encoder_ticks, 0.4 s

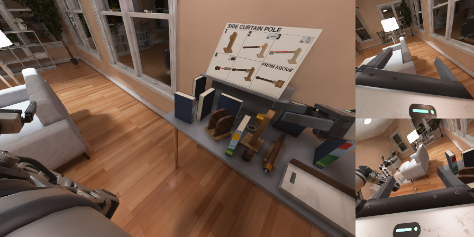R joints 38 41 -23 98 -54 67 -41, 461 -106 1153, 4 100 -7, 94 -6 -32, 110. L joints 11 6 91 140 35 -72 126, 173 623 1144, 55 83 -7, 74 -52 -43, 110. Torso joints 472. Base. Head 25 42. Camera 117 35 1352, 68 31 -67, 42 -91 0
2477,2513,1783,3159,1436,2813,1581,110,2174,2113,3088,3643,2448,1232,3481,110,472,0,0,2048,2331,2523

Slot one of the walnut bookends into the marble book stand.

2473,2517,1785,3164,1437,2811,1581,110,2174,2112,3089,3643,2448,1233,3481,110,472,73,5,2148,2331,2523
